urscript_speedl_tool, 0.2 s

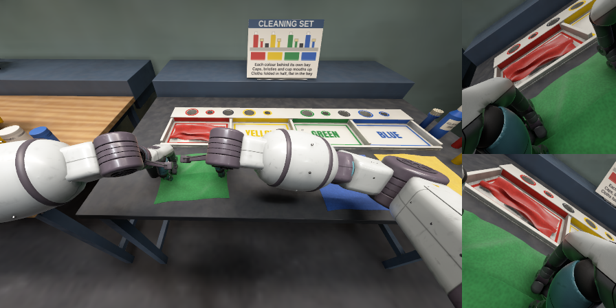R -33 482 387, 0 100 1, 2 -1 100, 12, tips 21 42 153, 30 73 154, 6 76 154. L -221 482 369, 1 100 1, -1 1 -100, 10, tips 22 -45 152, 30 -75 154, 6 -76 154. Base. Head 0 46. Camera 502, 0 72 70, 100 0 0

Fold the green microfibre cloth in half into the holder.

speedl(in_tool([0.000, 0.000, 0.000, 0.00, 0.00, 0.00]), a=5) # right
rq_move(255) # right
set_thumb([0.005, 0.047, -0.016]) # right
set_index([0.000, -0.028, -0.010]) # right
set_middle([0.000, -0.020, -0.006]) # right
speedl(in_tool([0.000, 0.000, 0.000, 0.00, 0.00, 0.00]), a=5) # left
rq_move(255) # left
set_thumb([0.005, -0.038, -0.016]) # left
set_index([0.000, 0.027, -0.010]) # left
set_middle([0.005, 0.014, -0.005]) # left
set_base([0.000, 0.000, 0.00])
set_head([0.00, 0.00])
